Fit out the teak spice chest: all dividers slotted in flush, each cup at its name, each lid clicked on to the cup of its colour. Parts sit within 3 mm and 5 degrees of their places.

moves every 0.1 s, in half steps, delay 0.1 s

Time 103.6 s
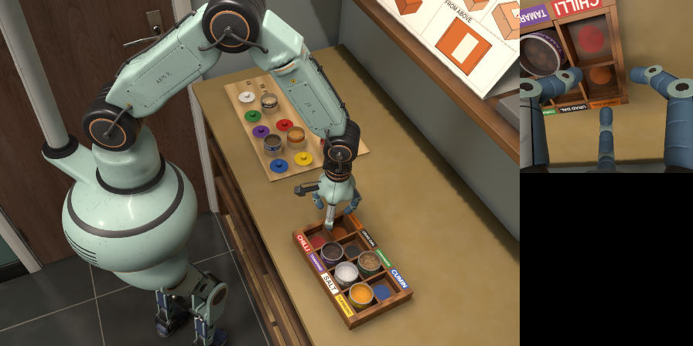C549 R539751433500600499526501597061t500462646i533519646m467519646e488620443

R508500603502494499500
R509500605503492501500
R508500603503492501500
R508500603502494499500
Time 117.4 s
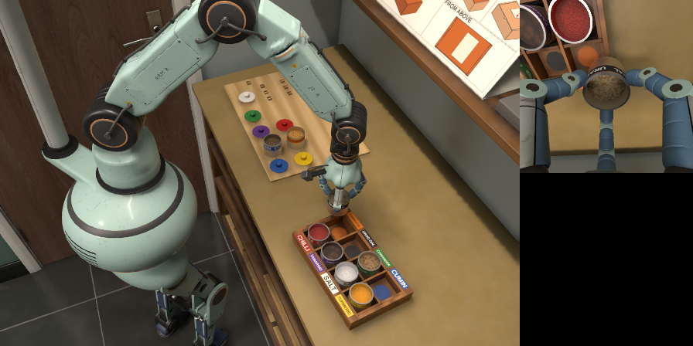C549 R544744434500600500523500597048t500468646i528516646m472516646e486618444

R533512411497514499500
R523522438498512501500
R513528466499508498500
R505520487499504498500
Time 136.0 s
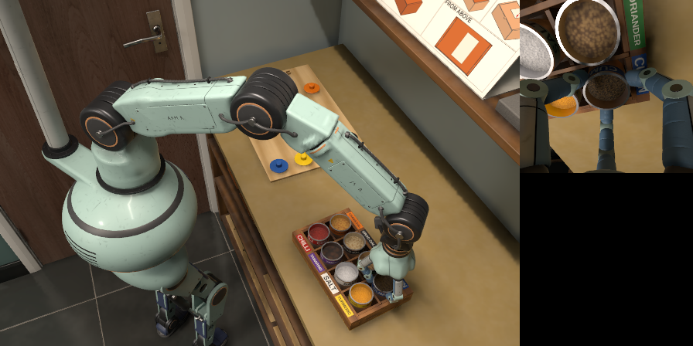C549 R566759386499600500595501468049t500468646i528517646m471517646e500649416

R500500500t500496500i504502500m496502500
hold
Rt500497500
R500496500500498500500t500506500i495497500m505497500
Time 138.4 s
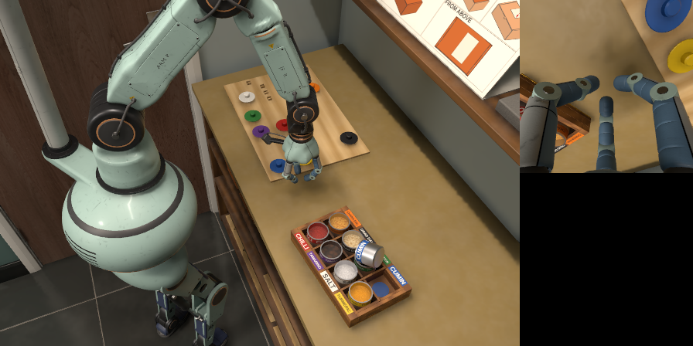C549 R519754467500600499571500570016t500484645i514508644m486508644e481614462

R449512588503466501500
R453518582502468499500
R467528560500474500500
R482532534501482502500
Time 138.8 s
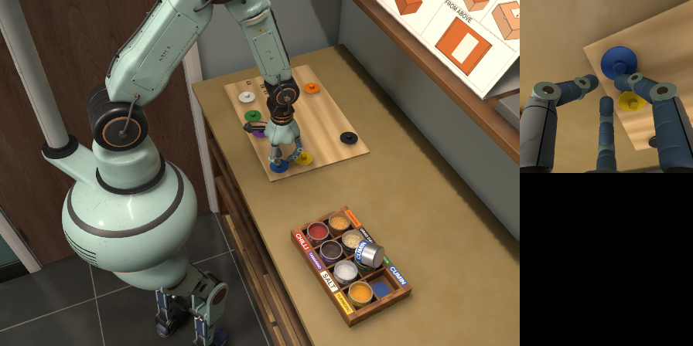C549 R508758485501600499551500586023t500481646i517510646m483510646e477614474

R492522512503490501500
hold
hold
R498500501
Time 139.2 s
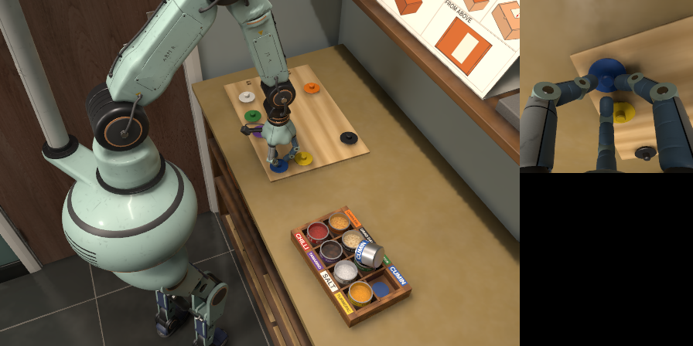C549 R507762488500600500546500589023t500481646i517510646m483510646e479618478

R500502500
R501514502
R501524502t500505500i497498500m503498500
R501524502
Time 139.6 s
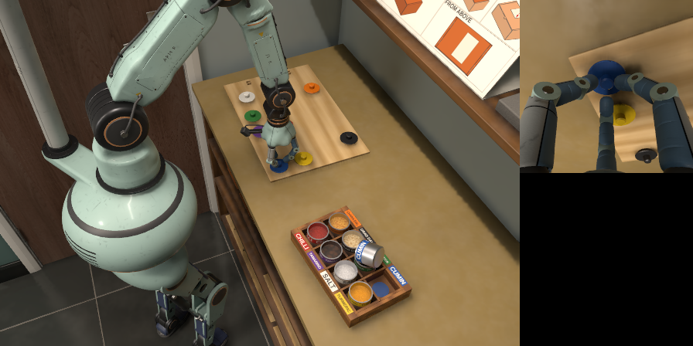C549 R507764488500600500546500589023t500481646i517510646m483510646e480619479

R500520500t500505500i497498500m504498500
R500512500t500505500i497498500m504498500
Rt500501500i500499500m500499500
Rt500507496i491495495m509494495
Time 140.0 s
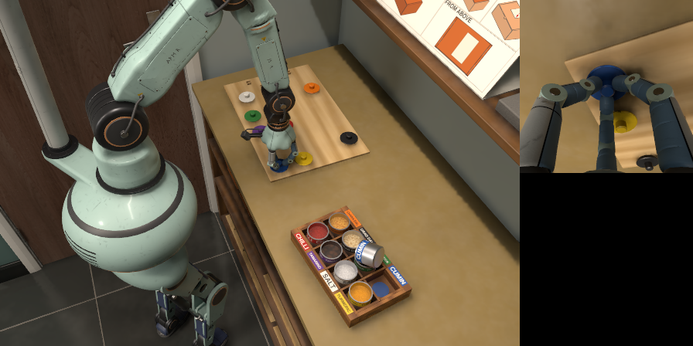C549 R507767488500600500546500589015t500486647i514508647m486509647e482621480

Rt500513492i482490489m518489489
Rt500518489i477487484m523486484
Rt500517490m522487485
R500498500t500516491
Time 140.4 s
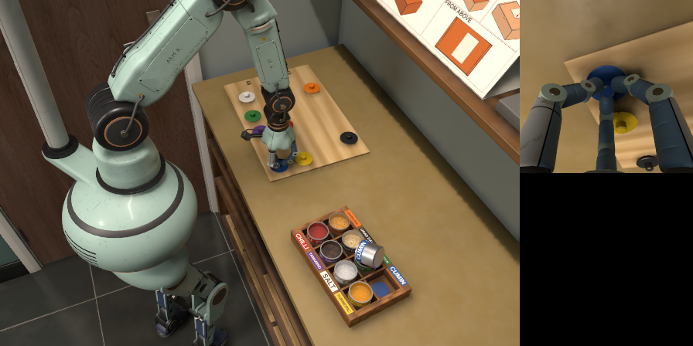C549 R507767489500600500546500589012t500488645i513507645m487507645e482622480

R501478497i478488486
R507458490
R520448465
R535450439
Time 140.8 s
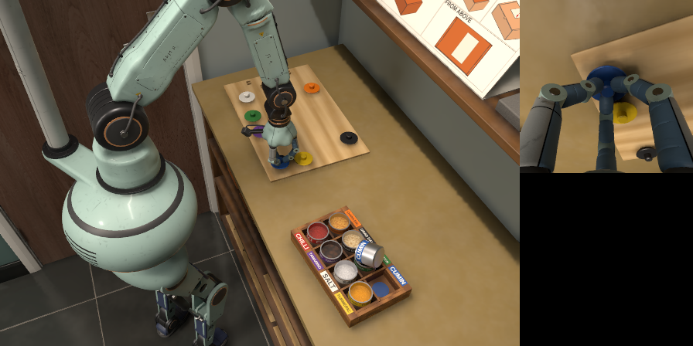C549 R508761487500600500546500589012t500488645i513507645m487507645e480618478

R547462418
R550480410498502501500
R552488410
R552490410
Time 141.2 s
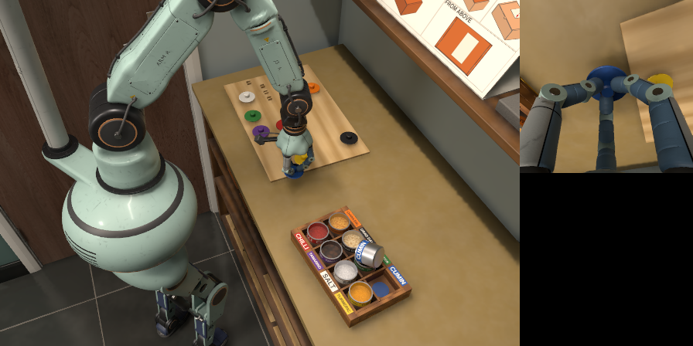C549 R518754469500600500547500588012t500488645i513507645m487507645e479614466

R551490408
R553490407
R553492407
R553492407
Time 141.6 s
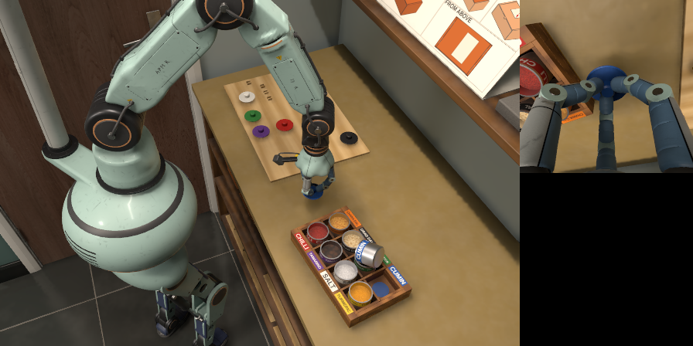C549 R530751448500600500547500588012t500488645i513507645m487507645e483615453

R552492410
R552490410
R551490408500502500500
R551490408
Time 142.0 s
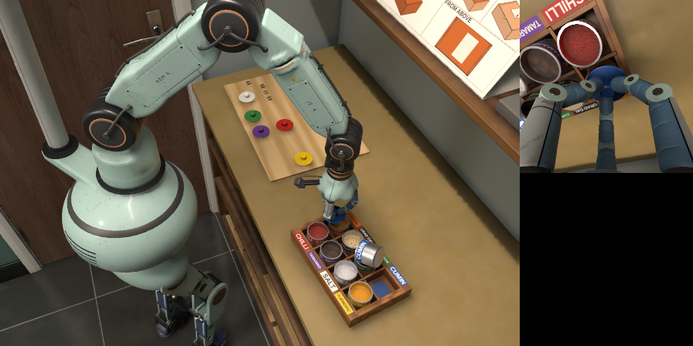C549 R542749428499600500547500588012t500488645i513507645m487507645e487620442

R552492410m522489485
R552492410
R552490410
R552492410
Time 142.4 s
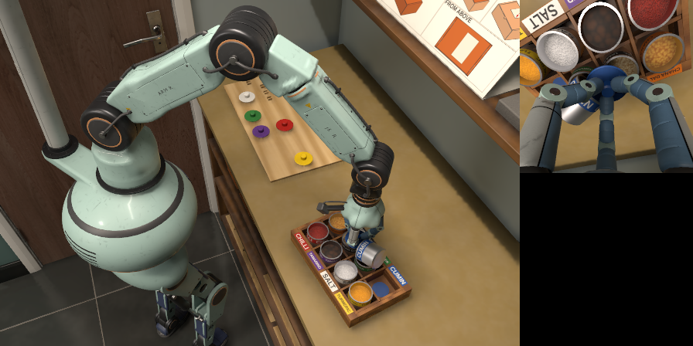C549 R553747408499600501547500588012t500488645i513507645m488508645e491627431

R552498410
R548504416499502498500
R535516439
R518526466
